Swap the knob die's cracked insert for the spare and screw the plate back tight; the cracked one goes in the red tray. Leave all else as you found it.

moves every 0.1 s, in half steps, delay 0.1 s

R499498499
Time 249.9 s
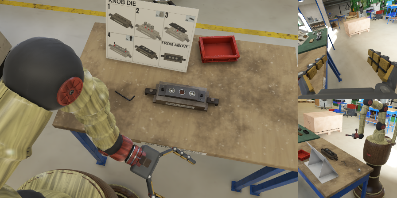C562 R528701281586532461455515412132e463576299

B499496500
B496487500
B493474500
B490463500
B488457501
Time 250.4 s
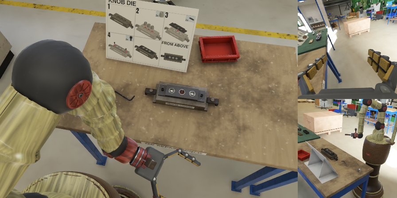C562 R534701278586532461455515412132e468576298

R503498497 B488457501
B489462500
B492472500
B496485500
hold
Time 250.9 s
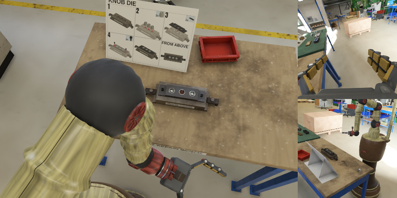C562 R552701271586532461455514412132e486576290

R493496502
hold
hold
hold
hold
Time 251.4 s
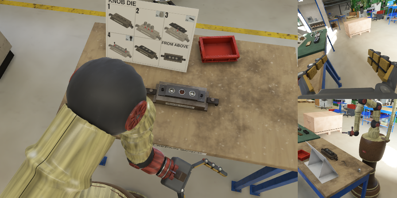C562 R552701271586532461455514412132e487576290

hold
hold
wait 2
R484496520503500506460
R465494546506500514460
R444494574511500521460
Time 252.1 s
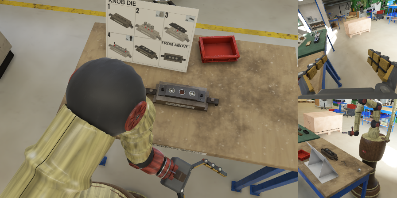C562 R551701272586533461455514412132e486575290

R435496587514500526500
R430498596515502528500
R430500599515502531460
R428504597515500531460
R430506599515500531460
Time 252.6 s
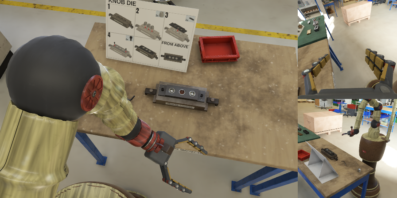C562 R535701293577553465451513414116e472564290

R428508597515500531460
R430508599515500531460
R428510597515500531460
R428510597515502531460
R428512597515502531460
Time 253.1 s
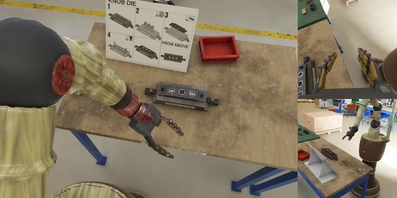C562 R517703318561574472448511415070e465559291

R428514597515500531460
R428516597515500531468
R428518597515500531500
R430520596515500531500
R431524594515500531500
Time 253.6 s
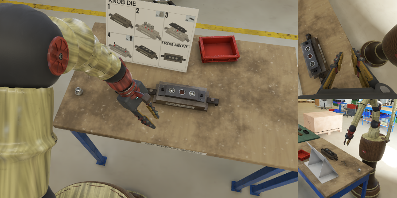C562 R499707342540590481445507417025e462559297

R431526594517502529500
R432530593517502529500
R436534586515500528500
R442536577514500526500
R451536564514500524500
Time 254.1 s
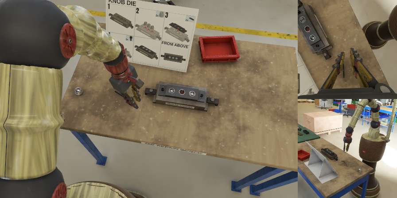C562 R482715365518598491443503418020e462565307

R459538552512500522500
R470536541511500518500
R477530530509500514500
R486518517
hold
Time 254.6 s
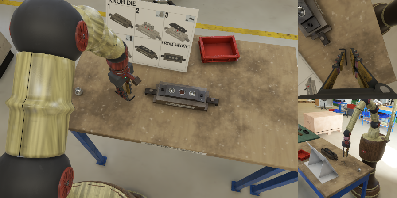C562 R472724378502600499442500418020e463572316

R500498500501500501500
hold
hold
hold
R500496497
R500500497
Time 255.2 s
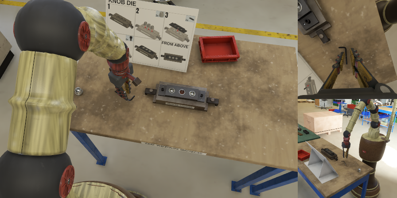C562 R472726379500600500442500418020e464573316

R497518503
R495540509
R493554513
R493554516501498501500
R495542509
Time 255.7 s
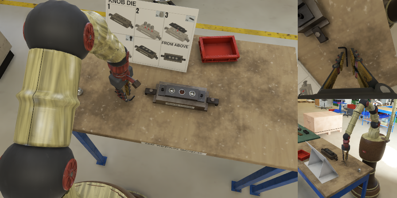C562 R471734381500600500442500418020e464578321

R497530503
R499520499500500500500
R501516496
R500510497
R500506497500500500487
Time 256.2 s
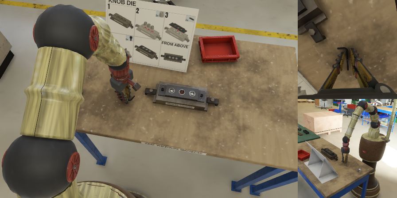C562 R470741382500600500443500418020e464584326

hold
hold
hold
hold
hold
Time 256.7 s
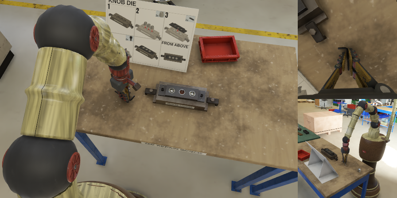C562 R470741383500600500443500418008e464584326

hold
hold
R498502493500500500497
hold
hold
hold
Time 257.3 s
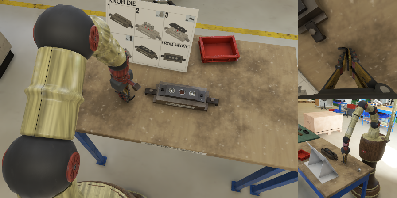C562 R470741383500600501443501418007e464584326

R500502494
hold
hold
R503484494494496500500
R504466493487490496500
R508456497480480492500
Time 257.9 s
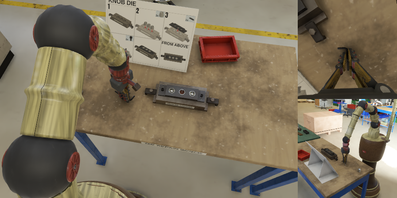C562 R470741382500600499444499417006e464584326

R513460498470474488500
R517468497466470487500
R520470499464468486500
R521472495466468484500
R523472496466468484500
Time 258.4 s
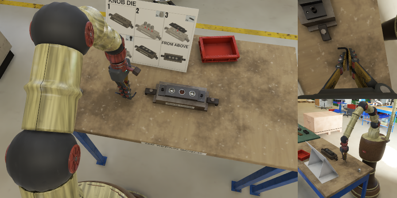C562 R473732382512596477462483409006e460586330

R524476495466468484500
R527476498464468486500
R530478498464468486500
R530478498464468486500
R530480495467468486500
